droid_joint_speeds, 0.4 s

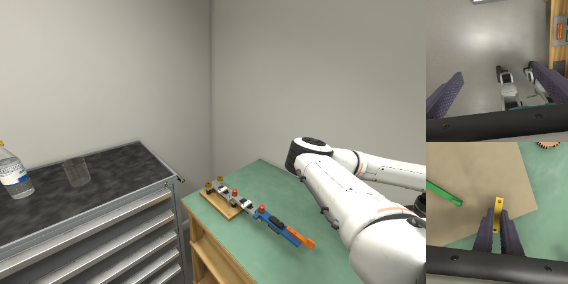R joints 83 40 102 103 97 84 69, 45 -647 60, 0 0 -100, 53 85 0, 12. L joints 125 39 -99 102 -61 98 -117, 409 163 319, 0 0 -100, 0 -100 0, 128. Torso joints 409. Base. Head -40 25. Camera 141 -59 561, 70 -58 -42, -64 -77 0

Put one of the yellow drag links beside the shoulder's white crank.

[0.13, -0.56, -0.30, 0.24, -0.11, 0.18, 0.15, 1.00, 0.01, 0.00, 0.00, 0.00, 0.00, 0.01, 0.00, 0.00, -0.003, 0.000, 0.000, 0.000, 0.00, 0.00]
